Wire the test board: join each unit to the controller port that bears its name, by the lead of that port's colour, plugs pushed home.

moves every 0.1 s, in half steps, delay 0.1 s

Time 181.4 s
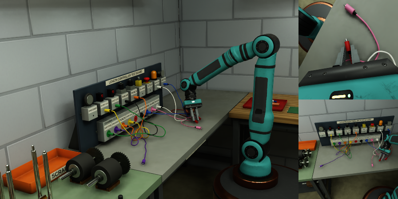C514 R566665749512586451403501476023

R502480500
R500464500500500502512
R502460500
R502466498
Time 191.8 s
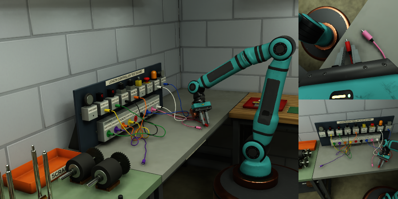C514 R579665731517586452405500468020

R502480500
R502464500500500500506
R502460500
R502468500
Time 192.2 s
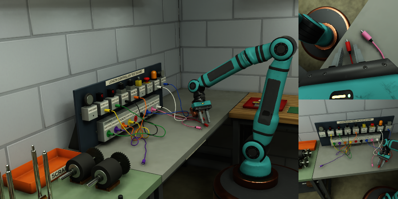C514 R579662731516586452405500468031

R500482500
hold
R502496498
hold
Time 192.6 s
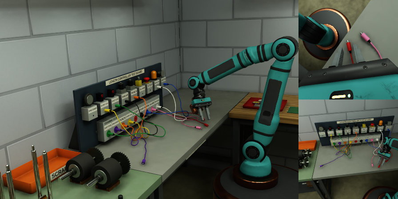C514 R579658731516586452405500468031

hold
hold
hold
R505504487502498502488
R508508479502496502500
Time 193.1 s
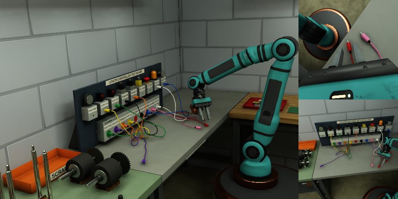C514 R579658731516586452405500468031

R508508479
R505506487
R502514496
R500524498
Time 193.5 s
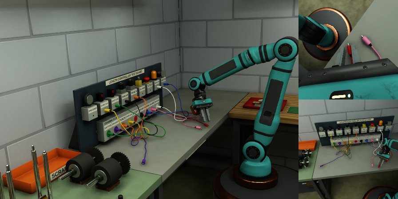C514 R580660728517587453406500466019

R500528500
R502524500
R502514500
R500508502
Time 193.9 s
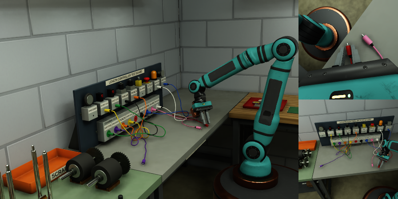C514 R579664728517587453406500466019

R497502510
R494500519
R494498517
R497498508500498500500
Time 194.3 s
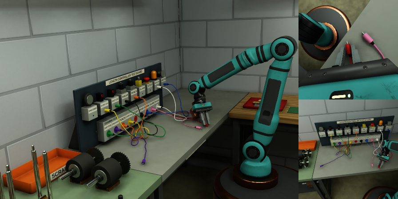C514 R579665729517587453406500466019

hold
R502498500
hold
R502498500500500500480
hold
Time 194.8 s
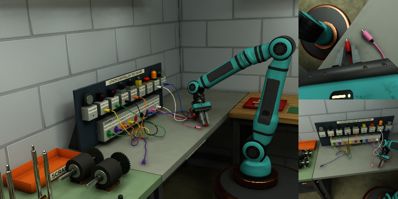C514 R579665731517587453406500466019

hold
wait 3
R502490498
R505482493
R514476480
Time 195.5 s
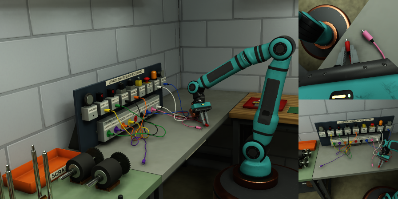C514 R579664730517587453406500466013

R524480465
R533492454
R533504454
R526512467
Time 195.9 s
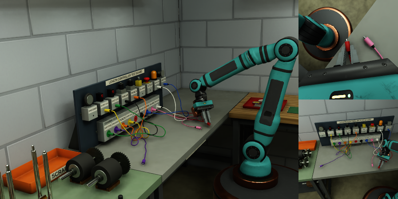C514 R582662726517587453406500466013

R514516480
R505512493
R502508498
hold
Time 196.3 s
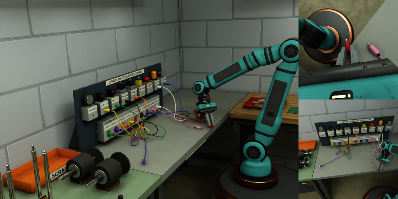C514 R585664721517587453406500465013

hold
hold
hold
R502498498500500500510
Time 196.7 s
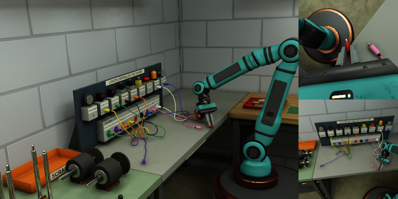C514 R585665721517587453406500466013

R502498498500500500506
hold
hold
R502494500
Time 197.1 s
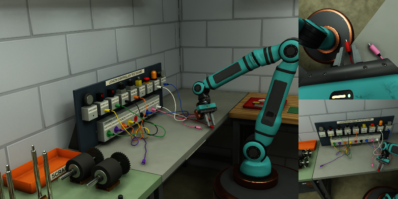C514 R585665721517587453406500466023

R502476500
R502462500500500500510
R502460498500500500513
R500470498
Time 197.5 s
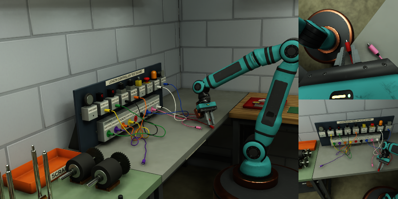C514 R585662721517587453406500466027

R500482500
hold
hold
hold
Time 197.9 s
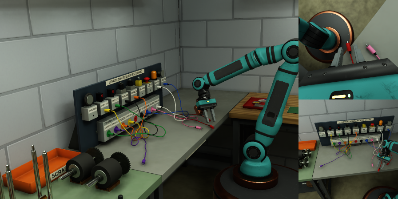C514 R585658721517587453406500466032

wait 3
R504508496500496500497
R503518494500490502500
R503528494
R502530498
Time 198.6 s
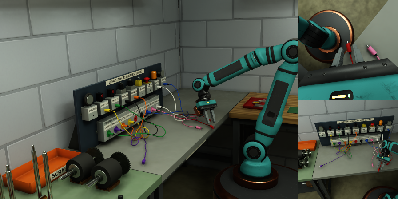C514 R585660721519587454407500462029

R502528500
R502524500
R502516498
R502508498
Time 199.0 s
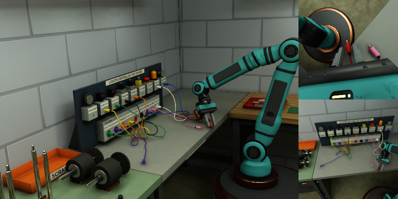C514 R585665721519587454408499461029

hold
hold
R500498500500500500471
hold
hold
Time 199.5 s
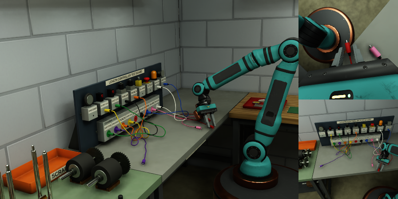C514 R585666721519587454408499461024

hold
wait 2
R498478500500486500500
R491458505500470500500
R473438511500448498500
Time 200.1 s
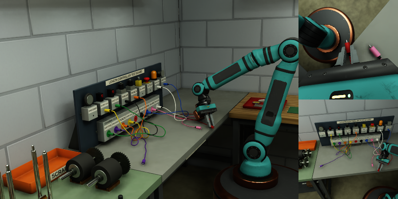C514 R585665721520587454408500460013

R456430517500432498500
R438430523500418498500
R426432526500408498500
R419438529500404498500
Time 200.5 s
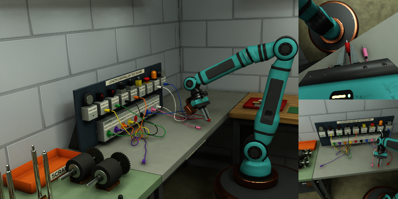C514 R579654724535587465429500429013

R415442528502404498500
R412444526502404500500
R410446524502404500500
R408446520500404500500
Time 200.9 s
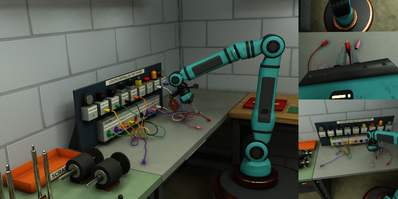C514 R564644729550586491480501402013

R405446519502404500500
R403444515502404500500
R399442513502404500500
R393438514502404500500
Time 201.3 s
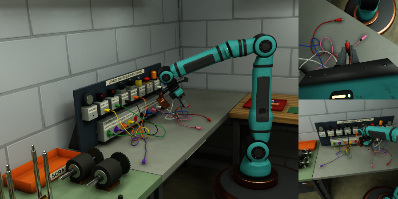C514 R547634732546586521537502407013

R387434515502404500500
R383430517502404502500
R379432520502404502500
R381440519500402502500
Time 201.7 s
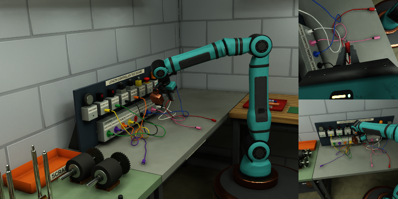C514 R527623735528586543582502443013

R385454519500402504500
R393476514500402504500
R402500507500404504500
R415534497500404504500
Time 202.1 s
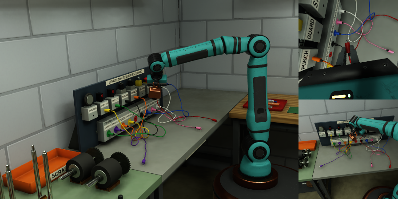C514 R506615738498586551600503498013

R430566488500404504500
R447602478500406504500
R463626472498412502500
R473636473498424502500
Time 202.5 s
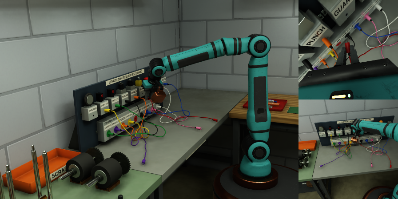C514 R492625737470585543584503553013

R475632477496436502500
R474608487496452502500
R474578499498468500500
R477544507498484500500
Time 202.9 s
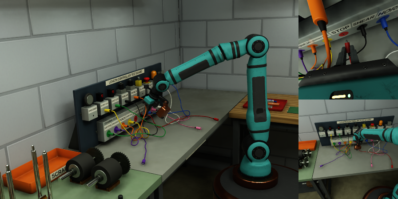C514 R487647732454585526555504583013

R483520508
hold
R498500502500500500500
hold
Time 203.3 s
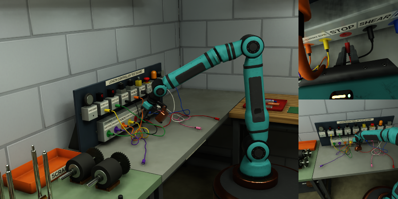C514 R483653734453585522549505587013

hold
hold
hold
hold
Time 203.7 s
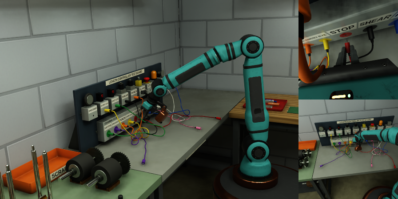C514 R483653734453585522549505587013

hold
hold
R504496502
hold
hold
R502498502
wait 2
R491498507
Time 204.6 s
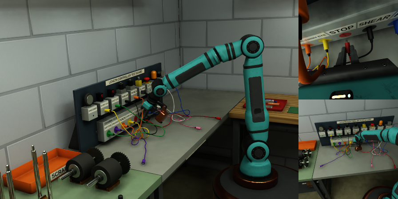C514 R483653734453585522549505587013

R483498512
R479498512500498500500
R485496510
R487496508
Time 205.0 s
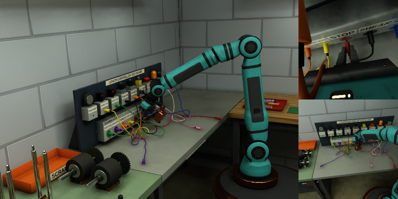C514 R480653736453585522549505587013

R487496508
R487498510
R487498510
R489498507
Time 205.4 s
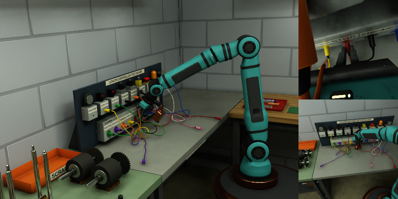C514 R478653737453586521548505587013

hold
R500498502
R504498500
hold
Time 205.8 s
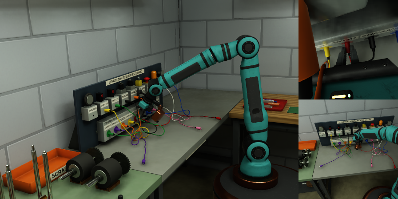C514 R478653737453586521548505587013

hold
hold
R504498500500502500519
hold
hold
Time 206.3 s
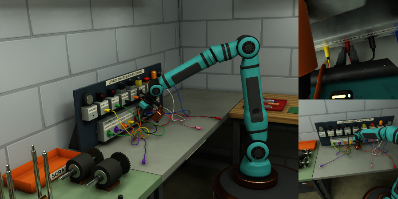C514 R478653737452585522548505587016

hold
R510488497
R525472491500504500500
R548448483500508500500
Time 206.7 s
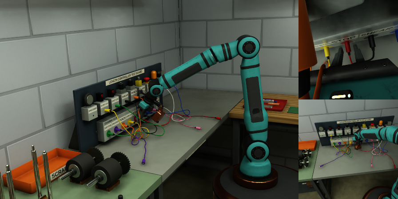C514 R478653737453585522549505587032

R570428474500516500500
R591414470500526500500
R610410472500538498500
R624416478500554498500
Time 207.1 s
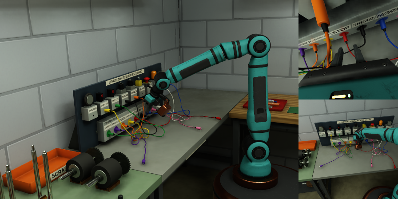C514 R491641732455585527558505581032

R636430489498574496500
R637454501498588496500
R632478511498596496500
R625498520498600496500
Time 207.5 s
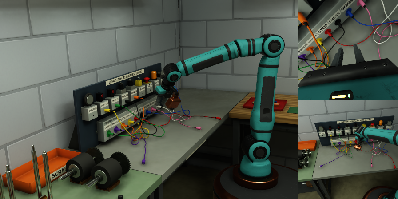C514 R516630730475586544590505543032

R621510525498602496500
R618520529498602496500
R618528533498602496500
R619534537496602498500
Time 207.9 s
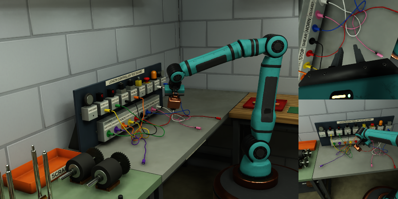C514 R534632734501587549600504491032

R617538539496602498500
R617544541496600498500
R613548542496600498500
R611548542496600500500
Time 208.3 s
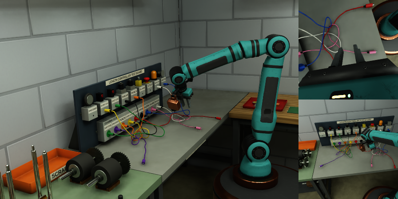C514 R554639741528588537577503436032

R609546542496602500500
R609544542498602500500
R607540540498600502500
R603534539498598502500
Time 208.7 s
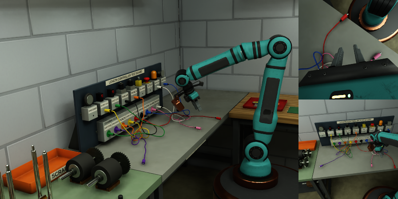C514 R573647748543589513526501403032

R599528535498596502500
R595524536498592502500
R590520534500588502500
R584520531502580504500
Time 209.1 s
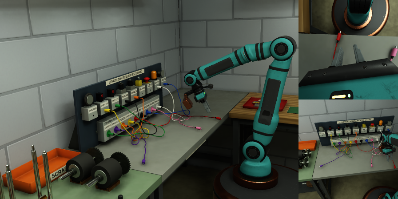C514 R590652754542590486469500405032

R569526526502566502500
R551530521502550502500
R530528513500530500500
R515522506
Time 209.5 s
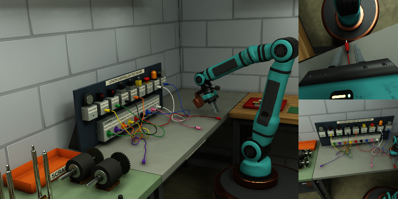C514 R602657759532590472434500425032

hold
hold
hold
hold
hold
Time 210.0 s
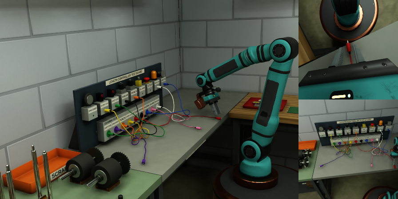C514 R602659759532590471433500426032

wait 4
R500500498
hold
hold
hold
R502516498500504502500
R502534500500506502500
R502540500500506500500
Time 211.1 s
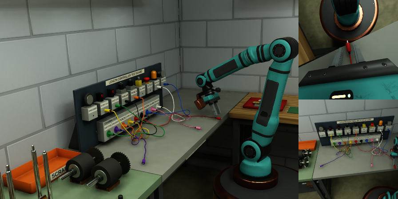C514 R602660759531591471432500427032

R502530500
R502516498
R502508498
hold
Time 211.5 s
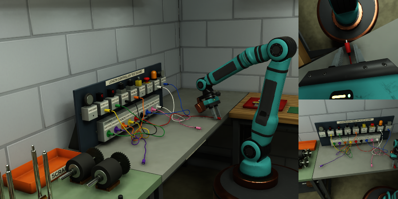C514 R603666759531590470430500428032

hold
hold
R500498500500500502468
hold
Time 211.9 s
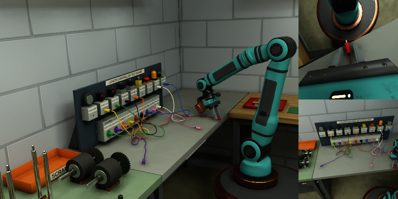C514 R602666759531590470431500428032

hold
hold
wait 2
R498476500500488500500
R490456503500474500500
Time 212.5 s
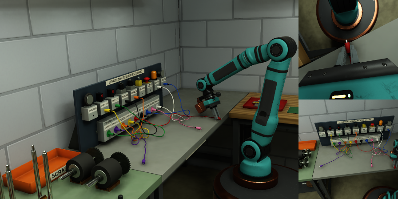C514 R602666759530591470431499428013

R473440507498452502500
R455440511496434502500
R436446517494416501500
R424452519494408501500
